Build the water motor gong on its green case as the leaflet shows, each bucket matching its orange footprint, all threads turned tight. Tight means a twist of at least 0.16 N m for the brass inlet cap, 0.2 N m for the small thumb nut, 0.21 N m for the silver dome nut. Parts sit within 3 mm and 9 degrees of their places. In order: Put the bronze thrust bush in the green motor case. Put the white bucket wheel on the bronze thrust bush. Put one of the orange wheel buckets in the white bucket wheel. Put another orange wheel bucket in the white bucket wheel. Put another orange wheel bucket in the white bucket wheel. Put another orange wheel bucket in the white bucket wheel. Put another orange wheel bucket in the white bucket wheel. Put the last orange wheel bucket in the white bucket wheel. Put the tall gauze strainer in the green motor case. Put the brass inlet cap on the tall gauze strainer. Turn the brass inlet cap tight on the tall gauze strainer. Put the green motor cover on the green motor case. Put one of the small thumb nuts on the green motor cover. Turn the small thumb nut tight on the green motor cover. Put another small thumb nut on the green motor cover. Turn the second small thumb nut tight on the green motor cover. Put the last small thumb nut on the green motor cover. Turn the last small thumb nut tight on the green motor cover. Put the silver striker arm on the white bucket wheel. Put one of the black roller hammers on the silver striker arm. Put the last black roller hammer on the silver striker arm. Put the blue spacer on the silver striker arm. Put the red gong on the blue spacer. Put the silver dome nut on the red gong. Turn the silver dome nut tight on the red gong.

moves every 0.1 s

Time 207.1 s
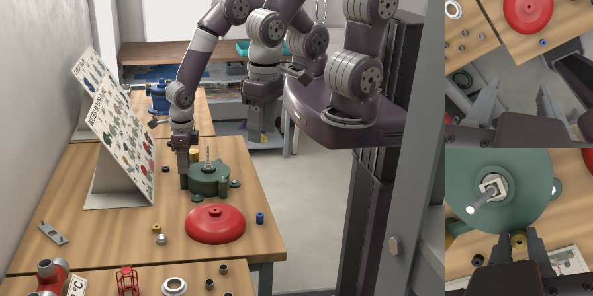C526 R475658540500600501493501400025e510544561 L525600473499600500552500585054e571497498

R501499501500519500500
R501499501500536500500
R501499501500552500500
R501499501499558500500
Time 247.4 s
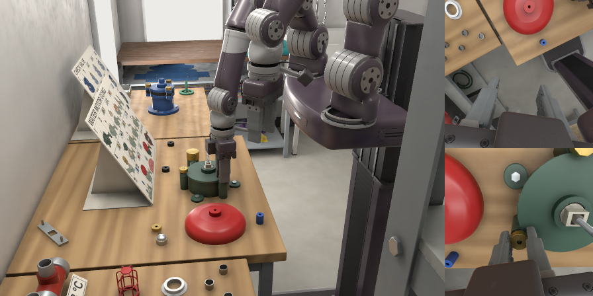C526 R504658528500600501481500598023e525538550 L525600473499600500552500585054e571497498

R502500502501560499500
R502500502501560500500
R502500502501559500500
R502500502501560500500
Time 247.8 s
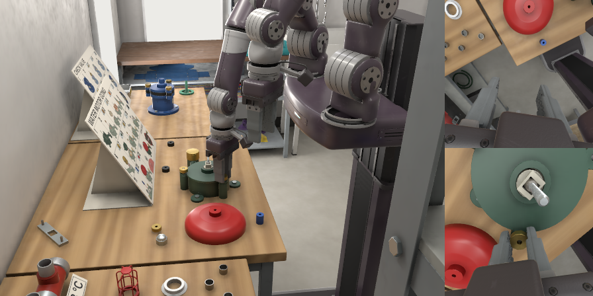C526 R504658528501600501564499577023e525538550 L525600473499600500552500585054e571497498

R502500502501560500500
R502500502501559500500
R502500502501560500500
R501500502501560500500
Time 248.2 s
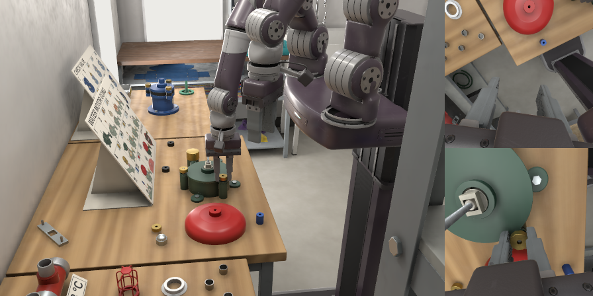C526 R504658528501600501600499498023e525538550 L525600473499600500552500585054e571497498

R501500502501556500500
R501500502500535500500
R501500502500513500500
hold
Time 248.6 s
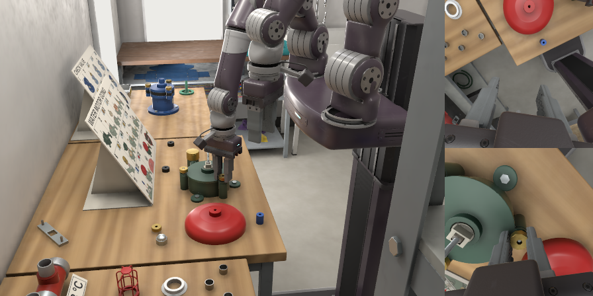C526 R504658528501600501585500447023e525538550 L525600473499600500552500585054e571497498

hold
R501500502501499499512
hold
hold
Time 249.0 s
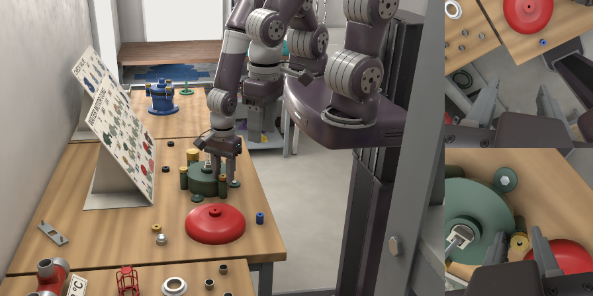C526 R504658528502600502585500447035e525539550 L525600473499600500552500585054e571497498

hold
R501499500499496501500
R501499500499477500500
R501499501500456500500
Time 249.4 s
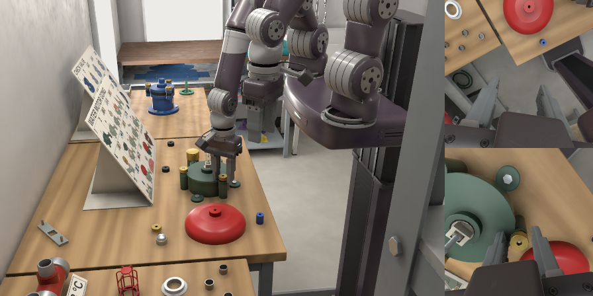C526 R505658528501600501591499460035e525539550 L525600473499600500552500585054e571497498

R500499501500445500500
R500499501499443500500
R501499501499443499500
R501499501500444499500
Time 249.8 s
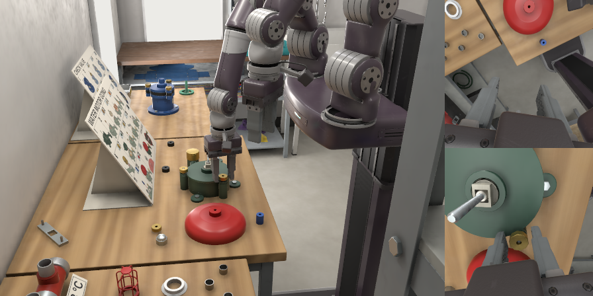C526 R504658528501600501591498541035e525538550 L525600473499600500552500585054e571497498

R501500501500444500500
R501500501499443500500
R501499501499443500500
R500499501500444500500
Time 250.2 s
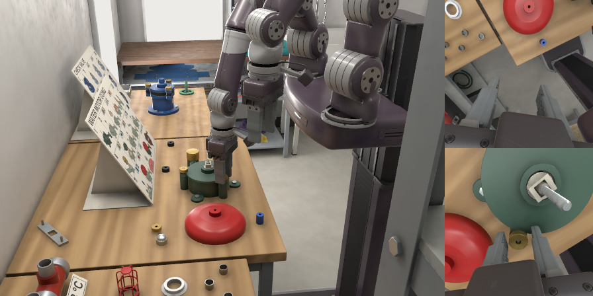C526 R504658528501600501530499595035e525538550 L525600473499600500552500585054e571497498

R501499501500444500500
R501499501500443499500
R501499501500444499500
R500500501500444500500
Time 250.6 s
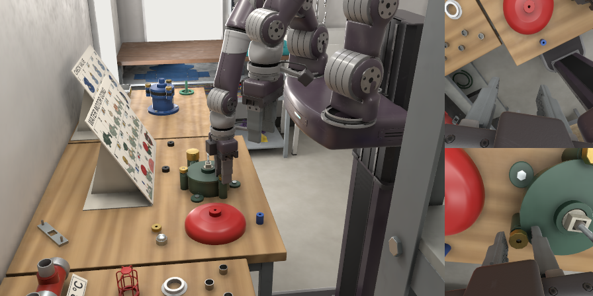C526 R504658528501600502449499586035e525539550 L525600473499600500552500585054e571497498

R500500501499443500500
R501499501499443500500
R501499501500444500500
R501499501500444500500
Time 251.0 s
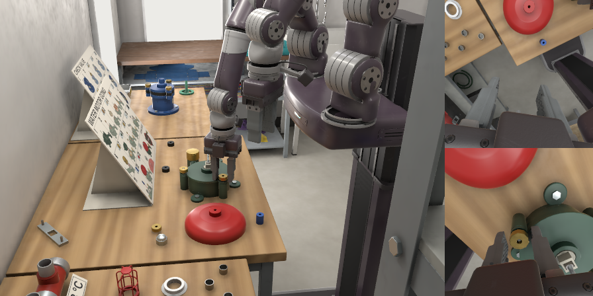C526 R504658528501600501402501519035e525539550 L525600473499600500552500585054e571497498

R501499501500443500500
R501499501500443500500
R501499501500443500500
R500499501500444500500
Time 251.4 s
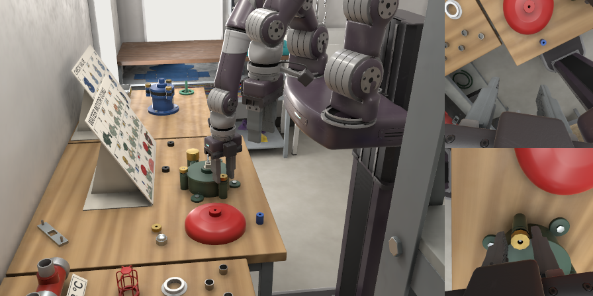C526 R504658528501600502421502439035e525538550 L525600473499600500552500585054e571497498

R500499501499444499500
R501500501499443499500
R501500501500443500500
R501499501500448500500
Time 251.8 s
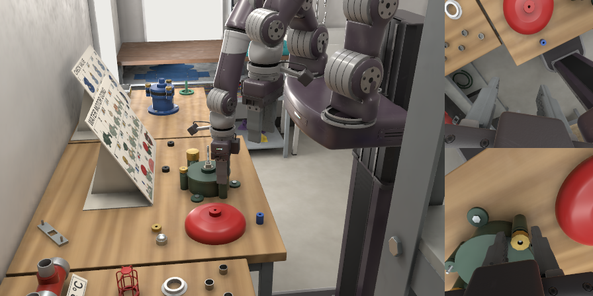C526 R504658528501600502493502400035e525539550 L525600473499600500552500585054e571497498

R501499501499467500500
R500499501499488500500
hold
hold
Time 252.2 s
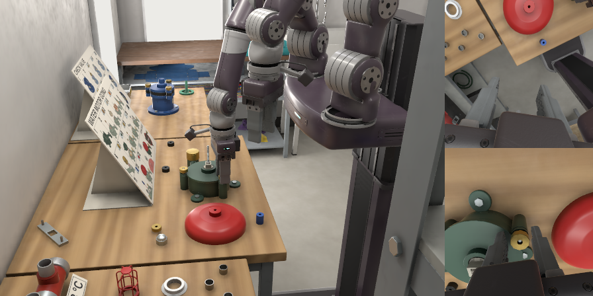C526 R504658528501600501523501403035e525539550 L525600473499600500552500585054e571497498

R501499501500501500465
hold
hold
hold
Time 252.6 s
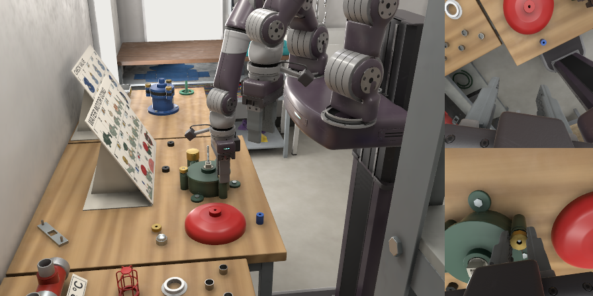C526 R504658528501600501522501403023e525539550 L525600473499600500552500585054e571497498

R501499502500501500500
R501499502500508500500
R501499502500519500500
R501499502501537500500
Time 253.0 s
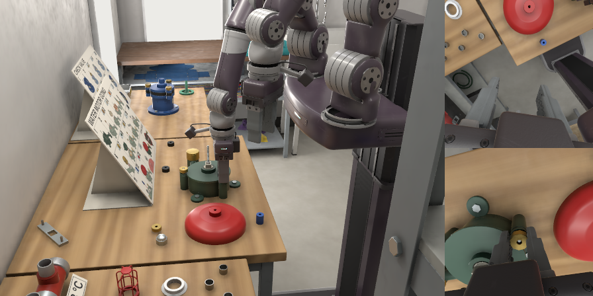C526 R504658528501600501502501400023e525538550 L525600473499600500552500585054e571497498

R501499502501552501500
R501499502501558501500
R501499502501559500500
R501499502501560500500
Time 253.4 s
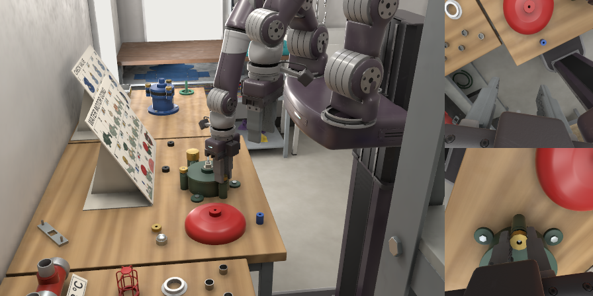C526 R504658528501600501426501433023e525538550 L525600473499600500552500585054e571497498

R501499502501560500500
R501499503501560500500
R501500503501560500500
R501500503501560500500
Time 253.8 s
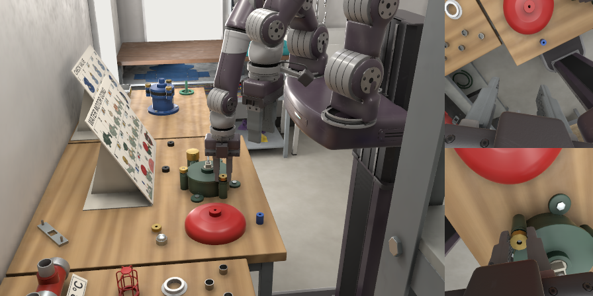C526 R504658528501600500401501516023e525538550 L525600473499600500552500585054e571497498

R501500503501560500500
R501500503501560500500
R502500503501560500500
R502500502501559499500
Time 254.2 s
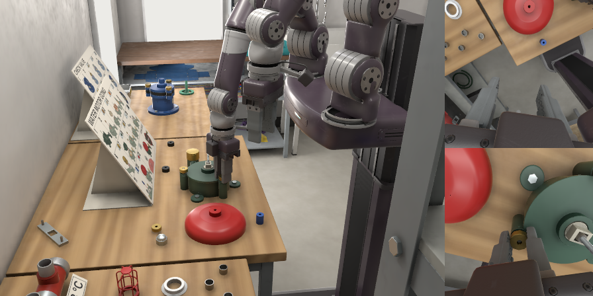C526 R504658528501600500451500587023e525538550 L525600473499600500552500585054e571497498

R502500502501560499500
R502500502501559500500
R502500502501560500500
R502500502501560500500
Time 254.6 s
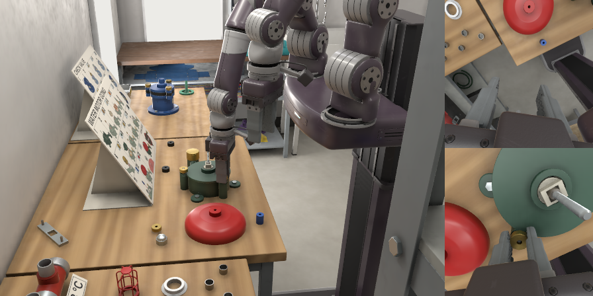C526 R504658528501600501536499593023e525538550 L525600473499600500552500585054e571497498

R502500502501560500500
R502500502501560500500
R502500502501560500500
R502500502501559500500
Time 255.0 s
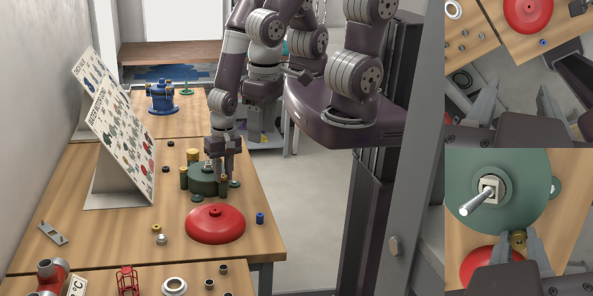C526 R504658528501600501595499531023e525539550 L525600473499600500552500585054e571497498

R501500502501560500500
R501500502501560500500
R501500502501555500500
R501500502501535500500
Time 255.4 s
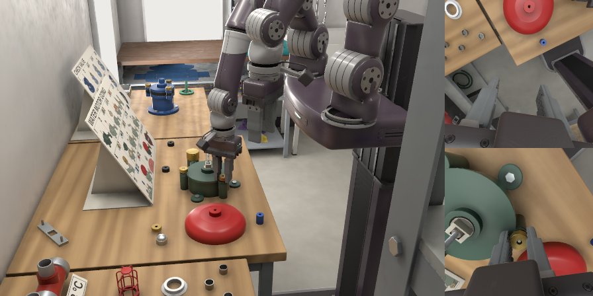C526 R504658528501600501587500451023e525539550 L525600473499600500552500585054e571497498

R501500502500513500500
hold
hold
R501500502500499500512
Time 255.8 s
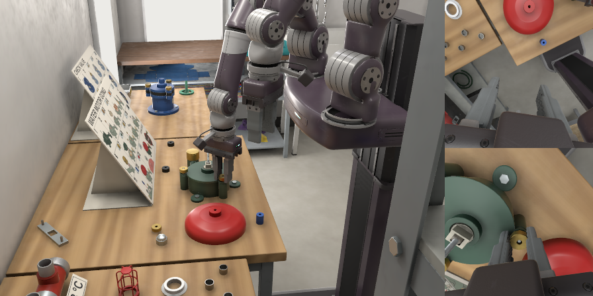C526 R504658528501600501585500447023e525539550 L525600473499600500552500585054e571497498

hold
hold
R501499501500500500500
R501499500500496500500
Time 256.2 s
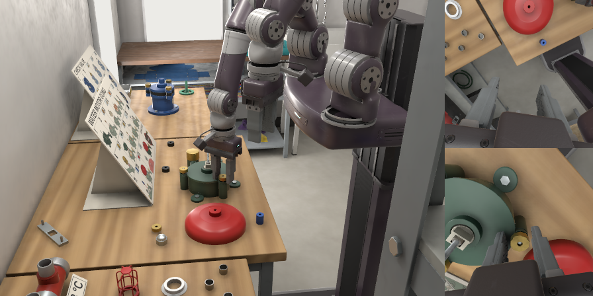C526 R505659528501600501585500447035e525539550 L525600473499600500552500585054e571497498

R501499500500476500500
R500499501500455500500
R500499501500445499500
R500499501499443499500
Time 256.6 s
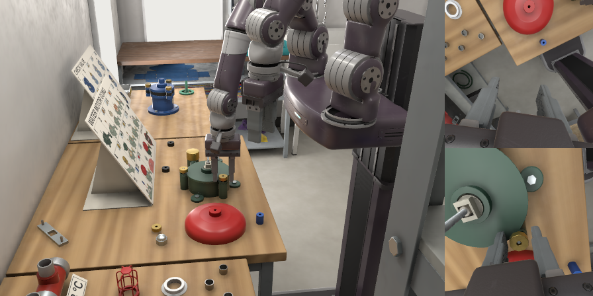C526 R504659528501600502599498510035e525539550 L525600473499600500552500585054e571497498

R501499501499443500500
R501499501499444500500
R501499501500443500500
R501499501500443500500
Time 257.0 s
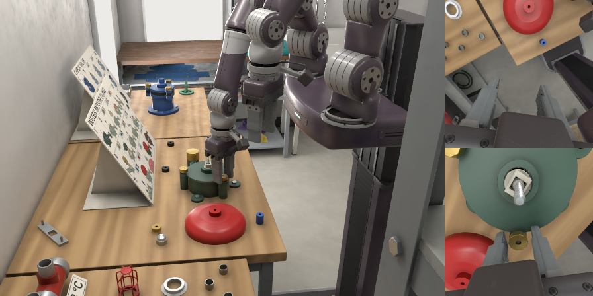C526 R504659528501600502559498581035e525539550 L525600473499600500552500585054e571497498

R501499501500443499500
R501500501500443499500
R500500501499443500500
R500499501499444500500
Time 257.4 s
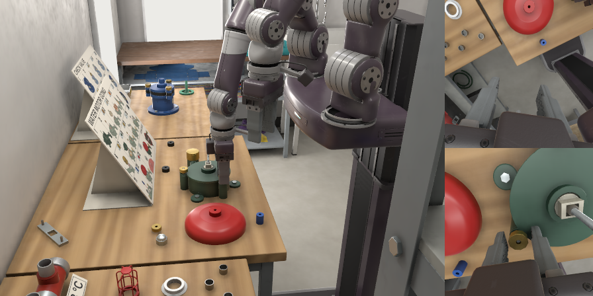C526 R504659528501600501478499598035e525539550 L525600473499600500552500585054e571497498

R501499501500444500500
R501499501500443500500
R501499501500443500500
R501499501500444500500
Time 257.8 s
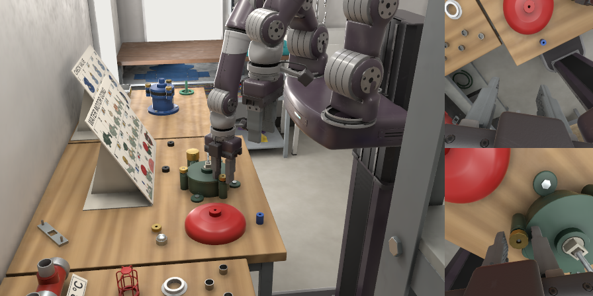C526 R504659528501600501413500549035e525539550 L525600473499600500552500585054e571497498

R501499501500443499500
R501499501500443499500
R500500501499443500500
R500500501499443500500
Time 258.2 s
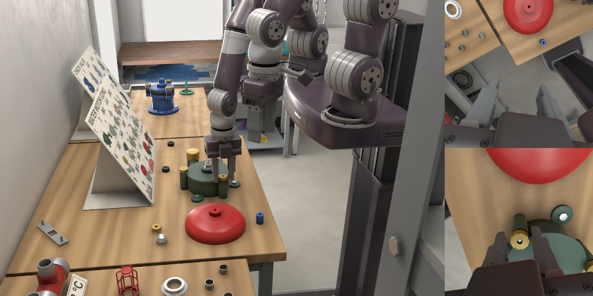C526 R504659528501600501406502467035e525539550 L525600473499600500552500585054e571497498

R501499501500443500500
R501499501500443500500
R501499501499443500500
R501499501499444500500
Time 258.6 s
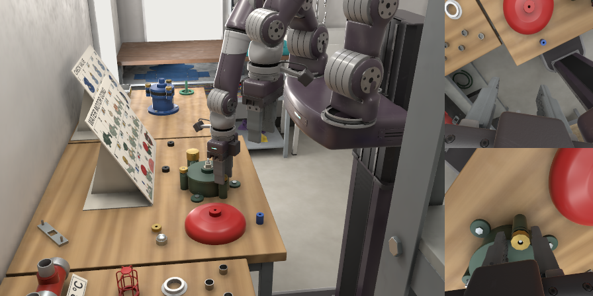C526 R504659528501600501462502407035e525539550 L525600473499600500552500585054e571497498

R500499501500444500500
R500499501500447500500
R501499501500467500500
hold
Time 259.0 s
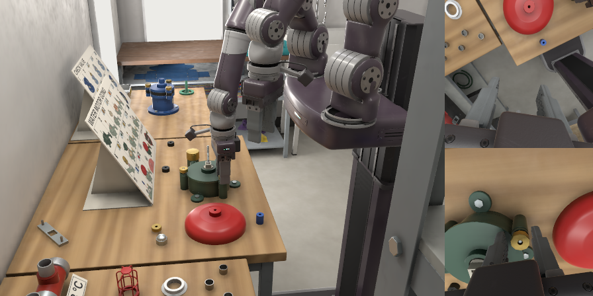C526 R504659528501600502522502403035e525539550 L525600473499600500552500585054e571497498

hold
R501499501499500500500
hold
hold
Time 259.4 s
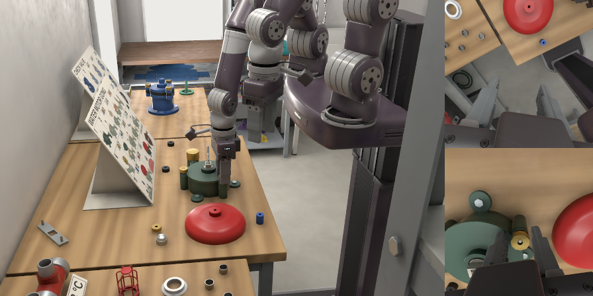C526 R504658528501600501523501403035e525539550 L525600473499600500552500585054e571497498

R500500501500500500465
hold
hold
hold
R501499502500502500500
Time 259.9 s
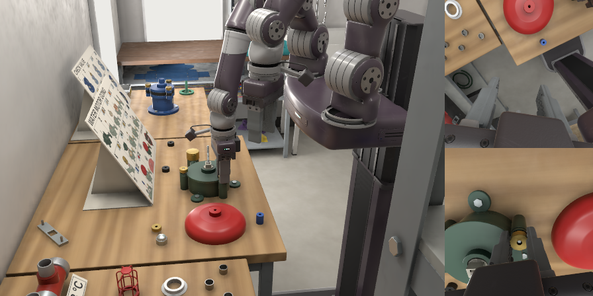C526 R504659528501600501523501403023e525539550 L525600473499600500552500585054e571497498

R501499502500509500500
R501499502500519500500
R501499502501536500500
R501499502501552500500
